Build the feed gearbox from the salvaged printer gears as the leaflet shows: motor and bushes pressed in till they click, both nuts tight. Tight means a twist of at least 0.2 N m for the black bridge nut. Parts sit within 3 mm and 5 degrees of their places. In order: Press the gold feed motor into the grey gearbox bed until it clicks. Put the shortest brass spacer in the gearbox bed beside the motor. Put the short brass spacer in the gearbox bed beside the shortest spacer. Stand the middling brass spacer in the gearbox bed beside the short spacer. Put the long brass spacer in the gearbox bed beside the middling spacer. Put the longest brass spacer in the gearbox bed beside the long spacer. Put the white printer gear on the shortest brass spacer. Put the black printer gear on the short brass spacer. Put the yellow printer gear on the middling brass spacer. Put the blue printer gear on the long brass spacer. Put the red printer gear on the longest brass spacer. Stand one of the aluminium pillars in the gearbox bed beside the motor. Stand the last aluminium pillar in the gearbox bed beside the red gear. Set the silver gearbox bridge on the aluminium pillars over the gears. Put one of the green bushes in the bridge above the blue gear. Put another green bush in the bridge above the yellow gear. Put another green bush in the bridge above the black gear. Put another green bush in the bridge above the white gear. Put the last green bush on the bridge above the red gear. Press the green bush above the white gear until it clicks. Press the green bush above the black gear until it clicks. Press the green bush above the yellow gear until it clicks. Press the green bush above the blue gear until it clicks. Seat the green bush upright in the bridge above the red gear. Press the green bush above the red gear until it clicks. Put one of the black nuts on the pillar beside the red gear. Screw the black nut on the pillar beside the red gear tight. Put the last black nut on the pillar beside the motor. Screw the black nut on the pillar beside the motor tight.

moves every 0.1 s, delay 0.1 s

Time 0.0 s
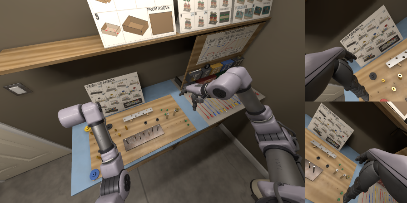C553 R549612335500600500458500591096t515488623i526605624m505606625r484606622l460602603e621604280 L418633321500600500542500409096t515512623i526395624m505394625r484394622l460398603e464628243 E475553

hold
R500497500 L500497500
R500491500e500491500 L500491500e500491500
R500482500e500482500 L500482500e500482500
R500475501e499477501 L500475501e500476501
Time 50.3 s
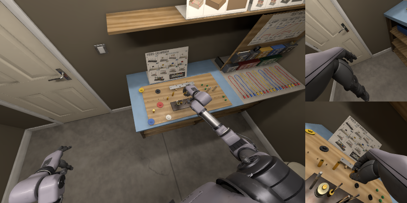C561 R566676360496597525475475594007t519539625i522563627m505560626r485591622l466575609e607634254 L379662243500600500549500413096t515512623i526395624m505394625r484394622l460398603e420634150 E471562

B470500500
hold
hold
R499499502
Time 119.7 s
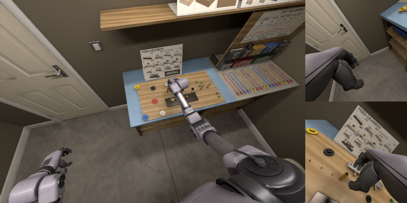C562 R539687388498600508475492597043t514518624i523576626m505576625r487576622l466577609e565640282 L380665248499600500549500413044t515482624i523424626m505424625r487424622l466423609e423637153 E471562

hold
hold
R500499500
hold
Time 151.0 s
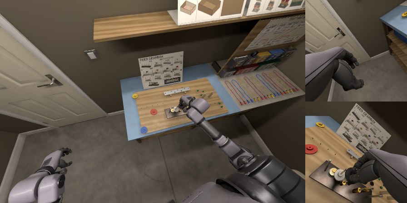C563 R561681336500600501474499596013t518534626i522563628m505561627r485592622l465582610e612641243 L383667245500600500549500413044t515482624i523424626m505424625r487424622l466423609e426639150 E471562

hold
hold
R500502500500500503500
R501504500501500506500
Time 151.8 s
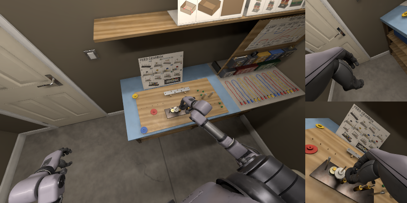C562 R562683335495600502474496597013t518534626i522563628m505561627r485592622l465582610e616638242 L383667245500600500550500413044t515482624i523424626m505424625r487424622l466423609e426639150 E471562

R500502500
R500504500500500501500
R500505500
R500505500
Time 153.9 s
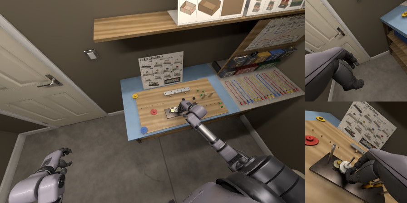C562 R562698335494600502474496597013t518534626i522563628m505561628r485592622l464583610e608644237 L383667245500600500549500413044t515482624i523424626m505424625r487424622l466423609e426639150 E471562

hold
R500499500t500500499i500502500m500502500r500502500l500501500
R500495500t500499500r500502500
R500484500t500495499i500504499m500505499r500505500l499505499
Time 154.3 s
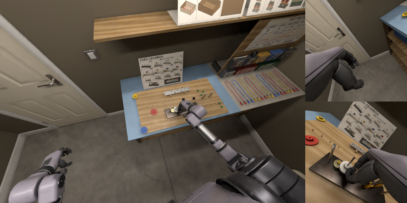C562 R562698335494600502474496597016t518532626i522565628m505563628r485593622l464584610e608644237 L383667245500600500549500413044t515482624i523424626m505424625r487424622l466423609e426639150 E471562

R500472500t499494499m500505498r499509500l498508498
R500466500t498494498i500504498m500507498r499511500l498510497
R500468500t498493499i501505499m500507499l498510496
R500480500t498492499i501507499m500509499r500504499l498509496
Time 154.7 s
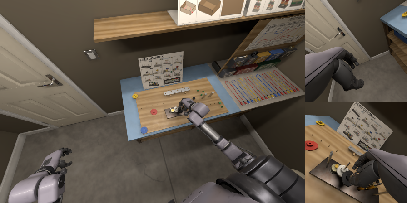C562 R562689335494600502474496597026t517527625i522568626m505568626r484602622l462592608e613641240 L383667245500600500549500413044t515482624i523424626m505424625r487424622l466423609e426639150 E471562

R500492500t499490500i501509500m500510500l498507496
Rt499490500i501510500m500511500
Rt500489500i501511500m500511500r500501500
Rt500491500
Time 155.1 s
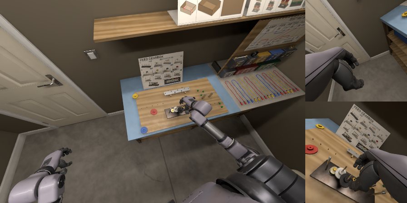C562 R562683335494600502474496597047t515517624i523578626m505580626r484606621l461599605e616638241 L383667245500600500549500413044t515482624i523424626m505424625r487424622l466423609e426639150 E471562

Rm500503500
hold
Rt500497500i500503500m500501500r500498500
Rt500492501i501510501m500506501r502480501l501497501
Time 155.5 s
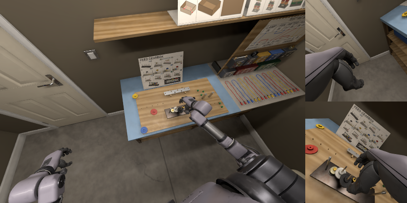C562 R562683335494600502474496597063t515508624i524585626m505586625r484607622l461599605e616638241 L383667245500600500549500413044t515482624i523424626m505424625r487424622l466423609e426639150 E471562

Rt500485500i501515500m500513501r504449487l507466503
Rt500483498i501514499m500517500r505437458l512443483
Rt500488498i501511498m500514499r503456447l510446457
Rr501483461l505472454
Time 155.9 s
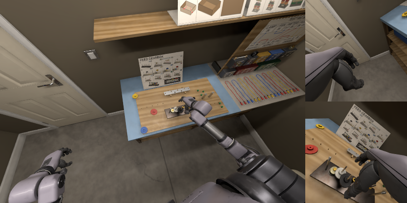C562 R562683335494600502474496597094t515492624i525601626m505601626r489546596l471551601e616638241 L383667245500600500549500413044t515482624i523424626m505424625r487424622l466423609e426639150 E471562

Rr500499482
Rr500500494l500501490
R499499502t500501500i500495501m500499500l500501496
R493496511t500504501i499492501m500495500
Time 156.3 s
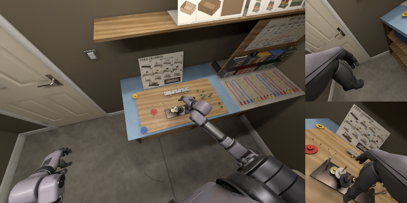C562 R562683335494600502474496597096t515488623i526606624m505606625r489540567l473537562e616638241 L383667245500600500549500413044t515482624i523424626m505424625r487424622l466423609e426639150 E471562

R485492522500500499500t500508501i499490501m500492500
R477488533499500498500t500510501i499490500m500489500
R472488541t500511500i499490500m500489500
R469494545499500498500t500511500i499489500m500489500
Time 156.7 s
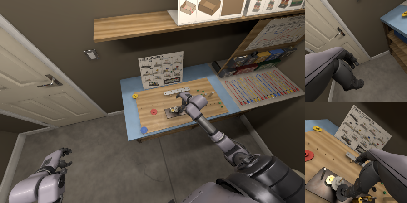C563 R555680345495600501474498597082t515497624i525593625m505596625r489540567l473537560e606644248 L383667245500600500550500413044t515482624i523424626m505424625r487424622l466423609e426639151 E471562

R469502544t500511500i499489500m500489500
R470515540500501498500t500507500i500495500m500489500
R473526538500501498500t500506500i500495500m500495500
R474533536500500498500t500504500m500496500
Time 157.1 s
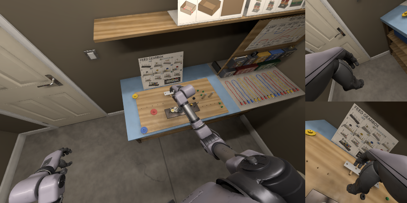C562 R543683362497600500475499597058t515509624i524582625m505583625r489540567l473537560e582649263 L383667245499600500550500413044t515482624i523424626m505424625r487424622l466423609e426639151 E471562

R475534535501500498500t500504500m500498500
R480528527t500510500i500495500m500493499r500501498l500500499
R486522520501500499500t500501500i500499500m500499500r500500499
R494512511t499500500i500501500
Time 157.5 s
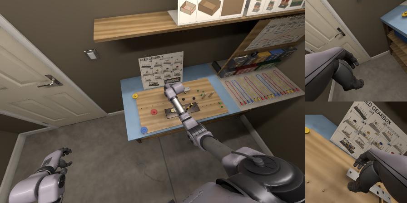C562 R533695375499600499474500597047t515516624i523578625m505578625r489540566l473537560e564646273 L383667245499600500550500413044t515482624i523424626m505424625r487424622l466423609e426639151 E471562

R499504504t500497500i500502500r500500501
hold
hold
B500501501
B505506510
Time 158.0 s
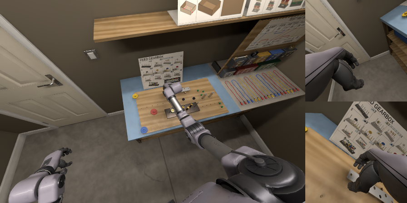C562 R532697377499600500474500597050t515514624i523579625m505580625r489540566l473537559e561644276 L383667245500600500550500413044t515482624i523424626m505424625r487424622l466423609e426639150 E471562

B513516527
B521527546
B527535559
B529537562
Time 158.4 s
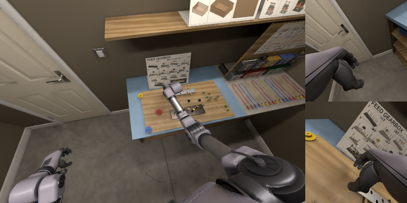C562 R524695381499600500473500596051t515514624i523579625m505580625r489540566l473537559e554642279 L377665245500600500551500414044t515482624i523424626m505424625r487424622l466423609e422637152 E471562

B528536561
B522529549
B515519534
B506508514
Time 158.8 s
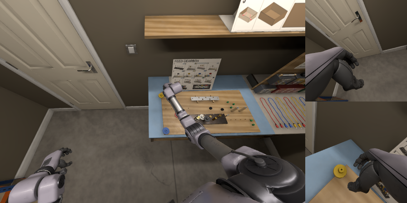C562 R526694377499600500473500596051t515514624i523579625m505580625r489540566l473537559e556641276 L378664242500600500551500414044t515482624i523424626m505424625r487424622l466423609e423636148 E471562

hold
hold
hold
hold
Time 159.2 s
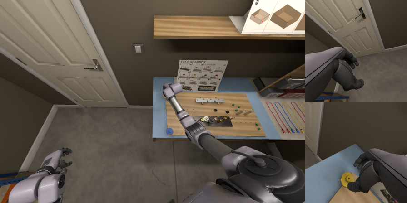C562 R529699382500600500475500597051t515514624i523579625m505580625r489540566l473537559e556646280 L378669250500600500549500413044t515482624i523424626m505424625r487424622l466423609e421641155 E471562

hold
R501513501t500503500i500498500m500498500
R502525502t500506500i500495500m500494500
R502528501
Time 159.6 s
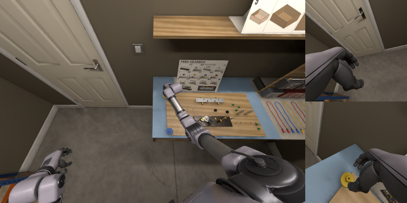C562 R528701382499600500475500597050t515514624i523579625m505580625r489540566l473537559e556646280 L378669250500600500549500413044t515482624i523424626m505424625r487424622l466423609e421641155 E471562

R501522501t500505500i500495500m500495500
R501516500t500504500i499495500m500495500
R500511500t500504500i500495500m500495500
R500506500t500500499i500499500m500499500
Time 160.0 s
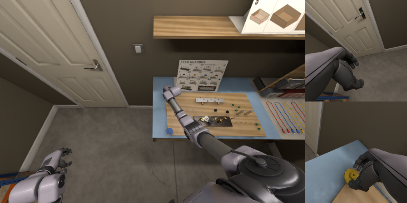C562 R529711382499600500475500597037t515521624i523573626m505573625r489540566l473537559e554645282 L378669250500600500549500413044t515482624i523424626m505424625r487424622l466423609e421641155 E471562

Rt500506499i500496499m500497499r500500499
R500501500t500501500i500499500m500499500r500499500
Rt500503500i500497500m500497500r500500499
Rt501510498i500494499m500494498r500500498l500501498
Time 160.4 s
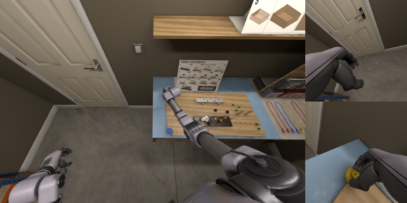C562 R529712382499600500475500597029t515525624i522569625m505569625r489540566l473537559e554645282 L378669250500600500549500413044t515482624i523424626m505424625r487424622l466423609e421641155 E471562

Rt500500501i500501500m500501500r500501500l500500501
Ri500502500r500500501l500500501
Rt499494501
R501500500
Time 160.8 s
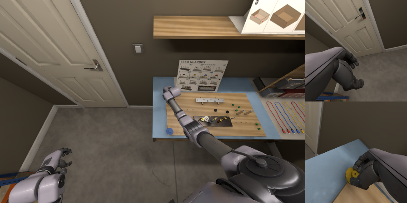C562 R529712382499600500475500597026t515527624i522568625m505568625r489540565l473537559e554645282 L378669250500600500549500413044t515482624i523424626m505424625r487424622l466423609e421641155 E471562

hold
hold
hold
R500502501t500502500i500499500m500499500
R500503501t500505500i500496500m500495500
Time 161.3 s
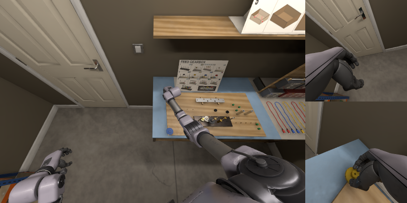C562 R529712382499600500475500597030t515524624i522569625m505570625r489540566l473537560e554645282 L378669250500600500549500413044t515482624i523424626m505424625r487424622l466423609e421641155 E471562

hold
Rt500505500i500496500m500495500
Rt500505500i500496500m500495500
Rt500505500i500496500m500495500
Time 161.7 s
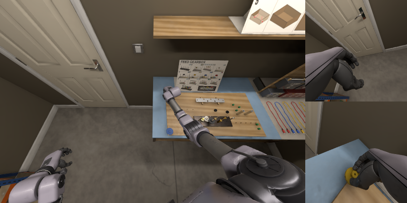C562 R529712383499600500475500597023t515527624i522565625m505565625r489540566l473537560e553645283 L378669250500600500549500413044t515482624i523424626m505424625r487424622l466423609e421641155 E471562

Rt500505500i500496500m500495500
Rt500506500i500496500m500495500
Rt500501500i500496500m500499500
R501503499500501499500i500495500m500500499
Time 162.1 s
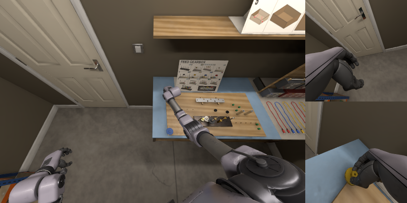C562 R529712383499600500475500597016t514529625i522561625m505560626r489540566l473537560e553645283 L378669250500600500549500413044t515482624i523424626m505424625r487424622l466423609e421641155 E471562

Rt501508498i500498499m500497498
Rt502517495i500495498m500492497r500500498l500500498
R501501498t503525491i499491496m500489496r500500497
R501490498t503526491i499489496m500488495l500500497
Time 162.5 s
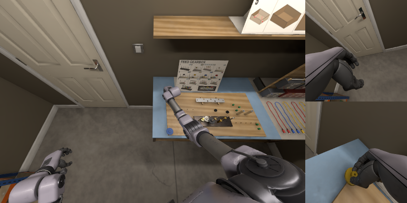C562 R529712383500600500476500597014t515530625i522560625m505559625r489540566l473537559e553644283 L378669250500600500549500413044t515482624i523424626m505424625r487424622l466423609e421641155 E471562

R503477500r500500497
R515466503t502523492r500500497l500500498
R527463504l500500498
R538463504r500500497l500500498
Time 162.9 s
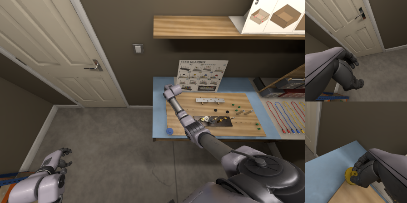C562 R531705383500600500476500597012t515532624i522560625m505559625r489540562l473537556e557646281 L378669250500600500549500413044t515482624i523424626m505424625r487424622l466423609e421641155 E471562

R541465504
R542467505r500501497l500501498
R543466505500499500500
R543465505
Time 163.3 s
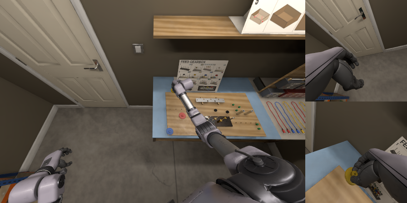C562 R548690384500600500476500597012t515532624i522560625m505559625r489540559l473538554e573644282 L378669250500600500549500413044t515482624i523424626m505424625r487424622l466423609e421641155 E471562

R543468505r500501498l500501498
R545472506
R549477506
R551484505
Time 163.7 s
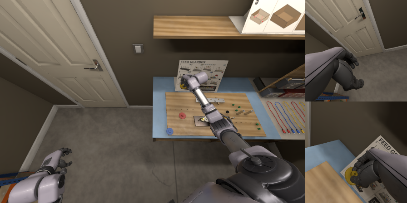C562 R566677387500600501475499597012t515532624i522560625m505559625r488542556l473539552e591637284 L378669250500600500549500413044t515482624i523424626m505424625r487424622l466423609e421641155 E471562

R549492505t502523492r500501500l500501499
R541499505
R529504504
R516505501
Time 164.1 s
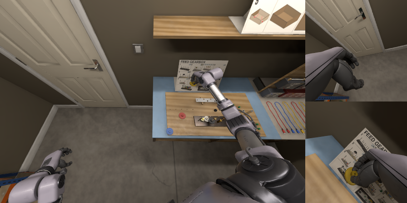C562 R585672389500600500475500597012t515532624i522560625m505559625r488543556l472540551e606627285 L378669250500600500549500413044t515482624i523424626m505424625r487424622l466423609e421641155 E471562

R506503500
hold
hold
B499500499
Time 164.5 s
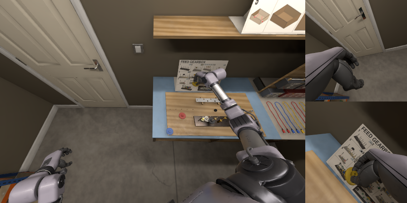C562 R589674389500600500475500597012t515532624i522560625m505559625r488543556l472540551e608626285 L378669250500600500549500413044t515482624i523424626m505424625r487424622l466423609e421641155 E471562

B493504493
B482512481
B469522468
B459529457
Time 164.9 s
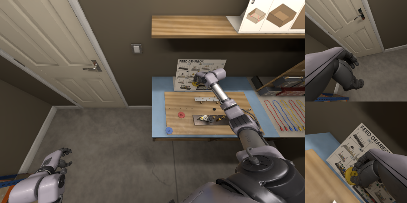C562 R594669384500600501477499597012t515532624i522560625m505559625r488543556l472540551e610622279 L380665248500600500548500412044t515482624i523424626m505424625r487424622l466423609e421637153 E471562

B453533451
B451535449
B453534450
B459530456
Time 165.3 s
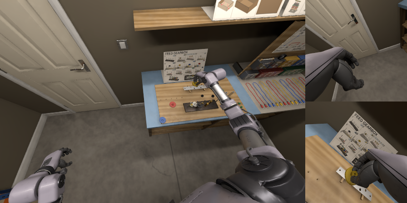C562 R594672378500600500478500597012t515532624i522560625m505559625r488543556l472540551e609625273 L378668245500600500547500411044t515482624i523424626m505424625r487424622l466423609e418640149 E471562

B467524465
Ri499488496m500487494 B478515477
hold
hold
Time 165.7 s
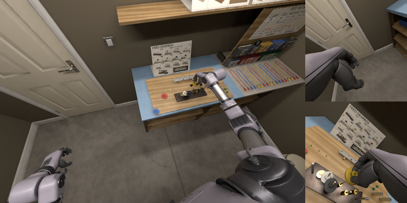C562 R593672386500600500475500597012t515532624i522560625m505559625r488543556l472540551e611624282 L381667247500600500549500413044t515482624i523424626m505424625r487424622l466423609e424639153 E471562

hold
hold
hold
hold
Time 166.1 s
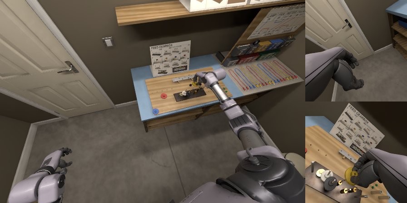C562 R592671388500600501475500597012t515532625i522559625m505559625r488543556l472540551e611624284 L381667248500600500549500413044t515482624i523424626m505424625r487424622l466423609e424639154 E471562

R499511499
R499521498
R498526498
R499521498
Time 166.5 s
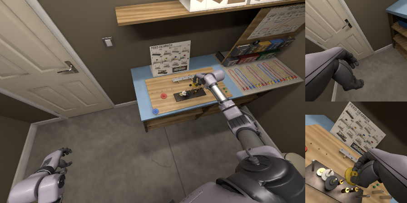C562 R592676388500600500475500597012t515532625i522559625m505559625r488543556l472540551e609626283 L381667248500600500549500413044t515482624i523424626m505424625r487424622l466423609e424639154 E471562

R499513499
hold
hold
hold
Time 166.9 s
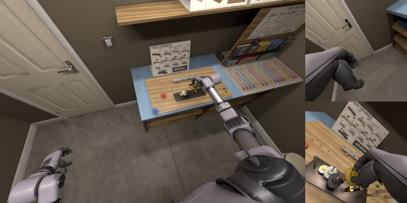C562 R591682387500600500475500597012t515532625i522559625m505559625r488543556l472540551e606628283 L381667248500600500549500413044t515482624i523424626m505424625r487424622l466423609e424639154 E471562

hold
hold
R500500501
hold
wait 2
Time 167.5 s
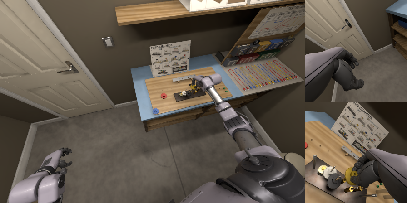C562 R591681387500600500475500597012t515532625i522559625m505559625r488543556l472540551e606628283 L381667248500600500549500413044t515482624i523424626m505424625r487424622l466423609e424639154 E471562

R500502499501499500500
R500505499
R500507499501500501500
R500506500
R501505499
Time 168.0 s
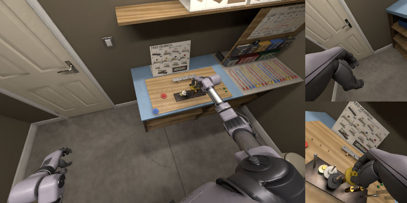C562 R591683387500600502474498597012t515532625i522559625m505559625r488543556l472540551e606628282 L381667248500600500549500413044t515482624i523424626m505424625r487424622l466423609e424639154 E471562

R500504500t502522492m500487493
R500503500
hold
hold
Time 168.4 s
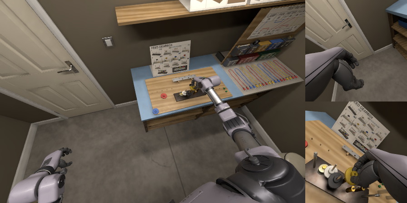C562 R591685387499600502474498597012t514532625i522559625m505558625r488543556l472540551e605629282 L381667248500600500549500413044t515482624i523424626m505424625r487424622l466423609e424639154 E471562

R500510500
R500520500
R499525499
R499523500
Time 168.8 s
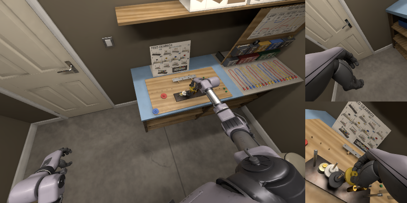C562 R591689387499600502474498597012t514532625i522559625m505558625r488543556l472540551e603630283 L381667248500600500549500413044t515482624i523424626m505424625r487424622l466423609e424639154 E471562

R500517500
R500509500
hold
hold
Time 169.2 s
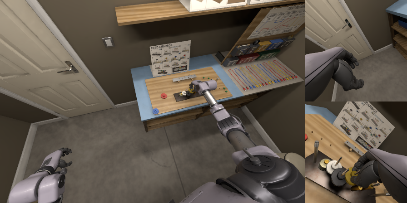C562 R591696387499600502474498597012t514532625i522559625m505558625r488543556l472540551e599632284 L381667248500600500549500413044t515482624i523424626m505424625r487424622l466423609e424639154 E471562

hold
R500500500t501512497i500494498m500493497
R500501500t501500500i500499500m500499500
Rt500499500i500501500m500501500
R500500499
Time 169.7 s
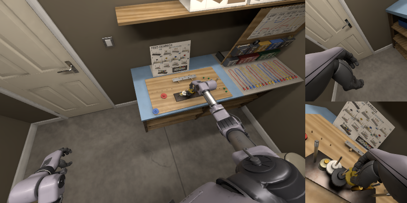C562 R591696387499600502474498597014t514530625i522560626m505559625r488543556l472540551e599632284 L381667248500600500549500413044t515482624i523424626m505424625r487424622l466423609e424639154 E471562

R500498499t500500499i500501500m500501500
R500495500i500501500m500501500
R498487500t500495500i501505500m500505500
R495478498500499500500t500492500i501510499m500510499r500498505l500499504
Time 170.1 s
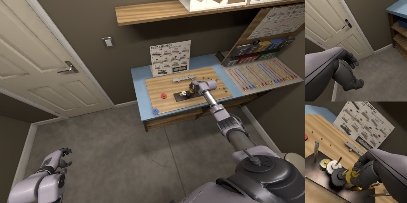C562 R591695387499600502474498597017t514529624i522561626m505561626r488543556l472540551e600632283 L381667248500600500549500413044t515482624i523424626m505424625r487424622l466423609e424639154 E471562

R485471491500497500500t501490500i501511500m500512499r500499505l501497505
R474469484500495500500t501490500i501511500m500512500r500499505l501498506
R464473479499493500500t501491500i501510500m500510500r500499505l500499505
R460478478499493500500t500494500r500499505
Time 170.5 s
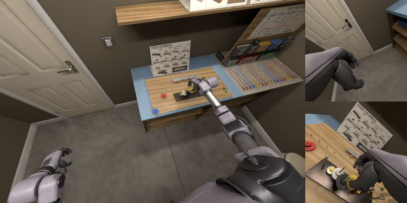C562 R584683383500600502469498595041t515518624i523574625m505575625r488541561l473538556e606631279 L381667248500600500549500413044t515482624i523424626m505424625r487424622l466423609e424639154 E471562

R457484476499492500500r500499504l500500502
R455489474499492500500l500500501
R453496473499492500500l500500501
R454502475499492501500
